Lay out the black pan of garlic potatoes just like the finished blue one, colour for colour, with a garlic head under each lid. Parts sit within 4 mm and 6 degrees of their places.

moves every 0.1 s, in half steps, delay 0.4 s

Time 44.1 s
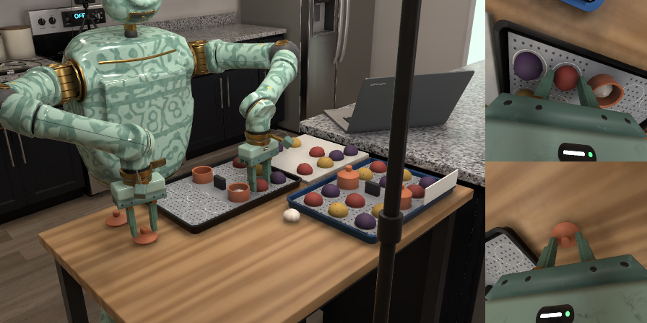C523 R439643491501600500413500450036e369567494 L506645546501600500431501427045e528569612

hold
R500500500500500500495
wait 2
R506482505 L500476503500500500503
R517464515 L501452511
R536454532 L508440539500502500500
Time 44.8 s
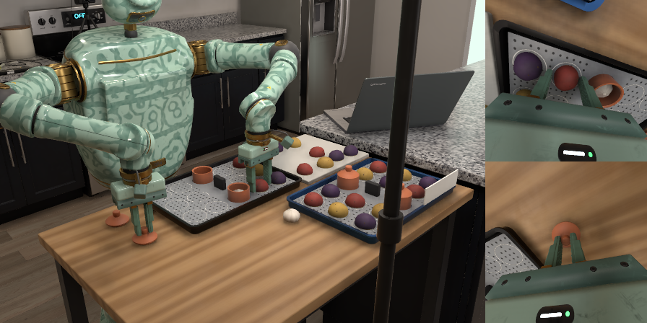C523 R439643491500600500413500450017e369567494 L506645546501600500431501428052e528569612

R555454546 L513442570500504500500
R569460558 L520456595500504500500
R576466562 L522472605500504500500
R578474563 L523486610502504501500
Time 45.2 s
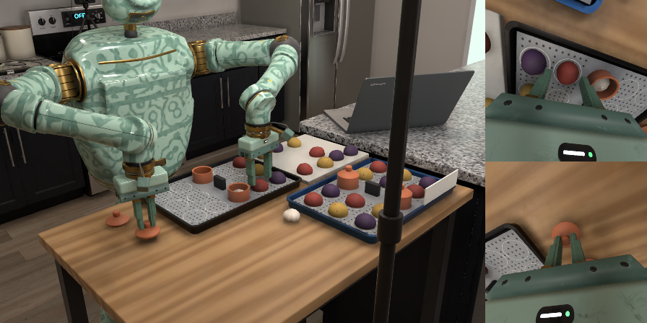C523 R443637494501600500413500450017e372564494 L506637549501600500431501428055e530564616

R578480563 L524494612502506501500
R576484565 L523500613
R578486566 L523506613503504500500
R578490566 L523510613503504500500
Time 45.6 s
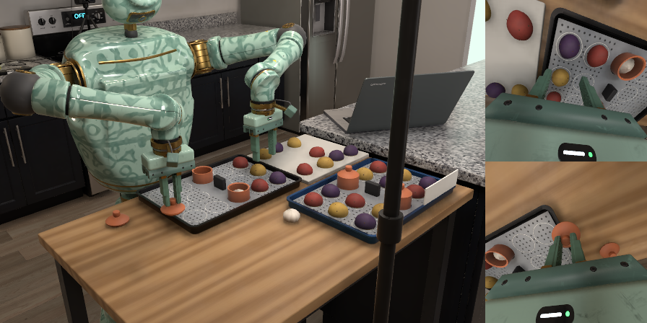C523 R459630506500600500413500450017e388561497 L511630571501600500429500430055e536559637

R578492563 L523514610501506498500
R575496560 L523518608
R569502558 L521522601502504501500
R554508545 L515524580502504501500
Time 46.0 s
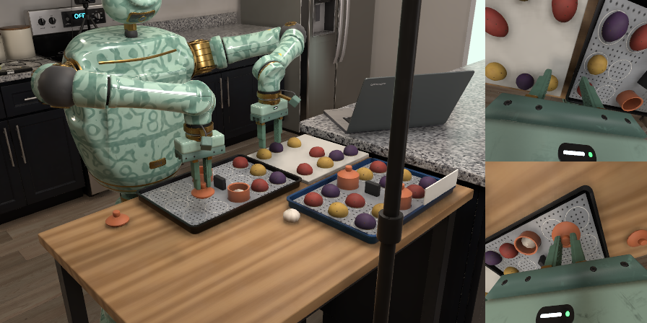C523 R473627519500600500413500450017e402560502 L515631591500600500427500432055e538562656

R537510530 L511524557
R519508514 L506516529
hold
L499500502
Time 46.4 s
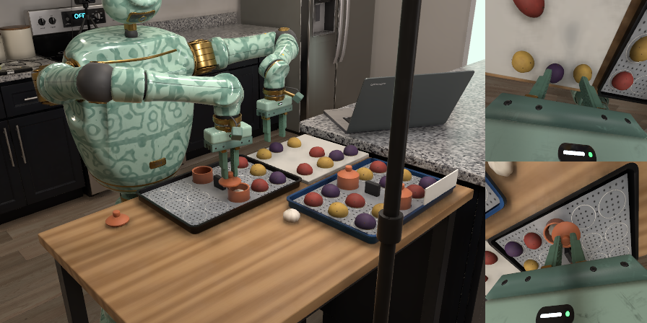C523 R490628532500600500413499450017e421562514 L520635614499600499424499435055e531571686

hold
R498500499 L499502502
R498508499 L500518500
R498516499 L500534500501500498500
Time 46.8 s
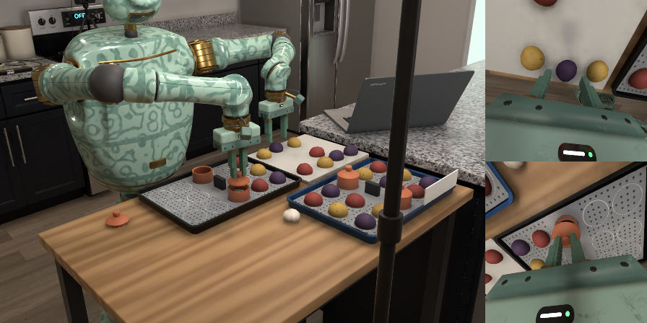C523 R493629534500600500413500450017e423563516 L521637618499600499424499435055e529573690

R500518500 L498538499
R499516502 L497532500500500500500
L499518502
L499506502
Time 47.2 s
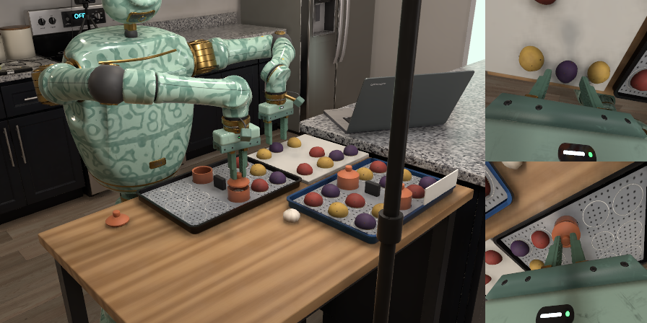C523 R493631534500600500413500450017e423564516 L521641618500600500424500435055e530574689

hold
hold
R500500500500500500511 L500498500500500500488
hold
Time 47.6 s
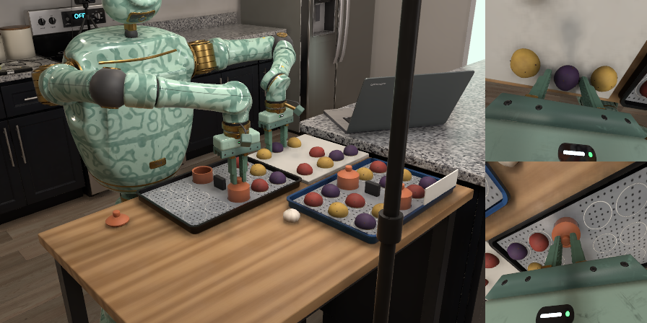C523 R493633534500600500413500450017e424565515 L521646618500600500424500435055e530574688

hold
hold
hold
L499500502500500500497
L499500502500500500497
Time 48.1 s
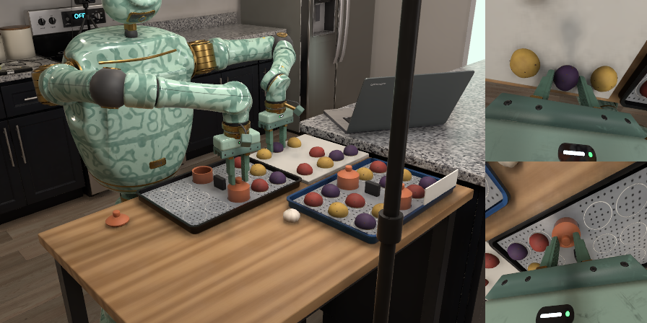C523 R493633534500600500413500450028e424565516 L521646618500600500424500435046e530574688

L500498500500500500497
hold
R500494500500500500528 L500496500
R500476500 L499480502
R501460498498498499500 L495460496
R516466485491488495500 L486450474500496500500
R535482469484476491500 L472450447500490500500e527464439
R543498463482472487500 L463464424500486500500e534456410
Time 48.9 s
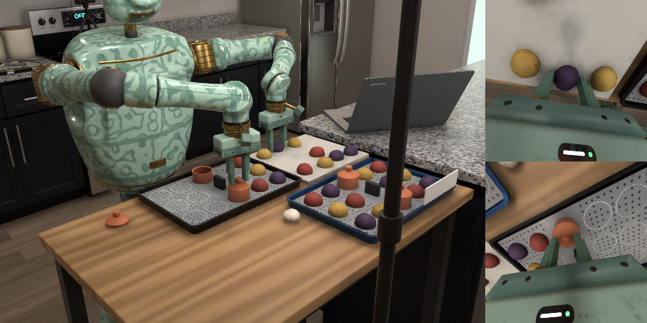C523 R493631534500600500413500450056e424564516 L521644618500600500424500435046e530574689

R544506462482470484500 L458476415500484500500e531456395
R544510462480470483500 L453486411500484500500
R546510463482472481500 L453490408500484500500
R546512466485472481500 L453496408499484502500
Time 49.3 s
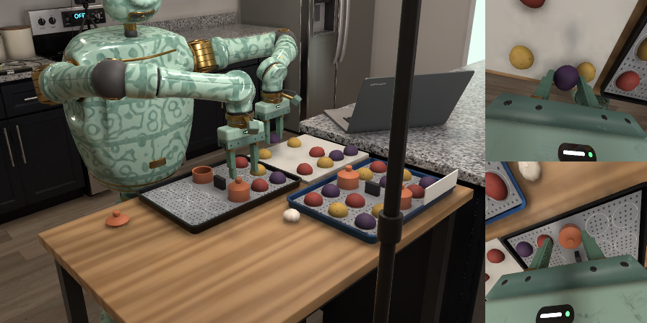C523 R499626529507599491421500438056e425561518 L516635608500600501428500430046e534568677

R546514466485470481500 L453500408497484500500
R546516466486470480500 L453504408497484500500
R546516466487470478500 L454508409499484502500
R546518469487470478500 L456514414499484502500
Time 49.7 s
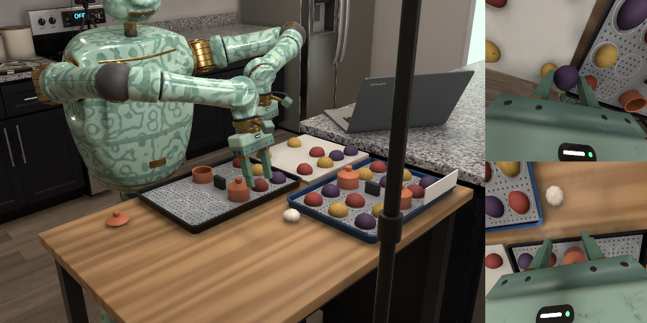C523 R509629521522596482436500423056e426564519 L507633589501600502437502422046e538560652

R546520469489472477500 L461520420497486500500
R539524473492476479500 L472526441497490500500
R533526478493480483500 L482528463499492502500
R519518487496488489500 L490520484
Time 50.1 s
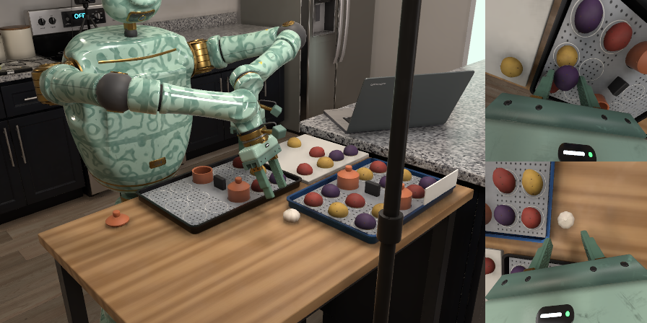C523 R519632513540589480455500411056e426570518 L497635570501600502447502415046e534558628

hold
hold
hold
R495504503500488500500 L500512500
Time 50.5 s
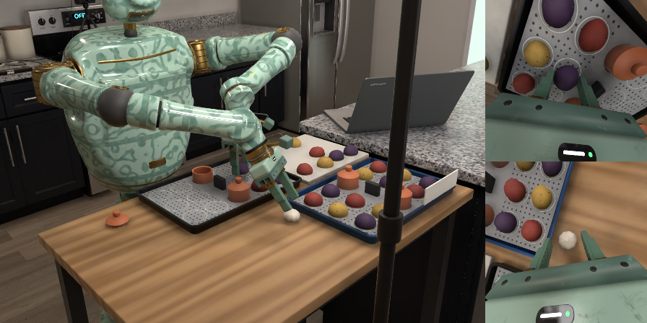C523 R526637508553583482468500405056e426577517 L493640561501600502452502412046e530561618

R492512506500478500500 L502522501498500499500
R493522505500484500500 L500524500
R496530502500494500500 L500518500
R499528502 L500510500
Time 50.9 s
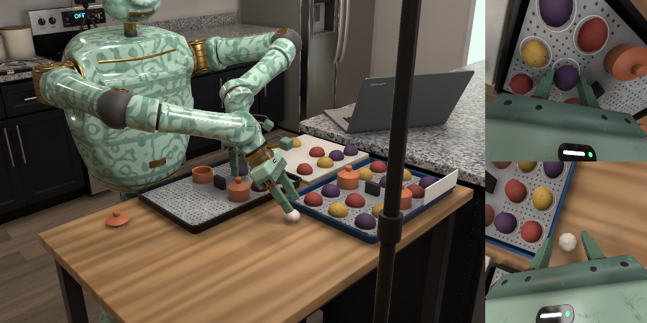C523 R526638509554583484472500404056e425578516 L493641561501600501452501412046e530562618

R500522500
R500510500
hold
hold
